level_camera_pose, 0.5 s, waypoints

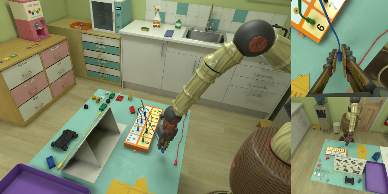R 138 812 635, -6 99 15, 94 1 34, 12. Base. Camera 887, 4 60 80, 100 -6 0
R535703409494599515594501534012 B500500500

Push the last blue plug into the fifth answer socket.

R535693450476572565594499535000
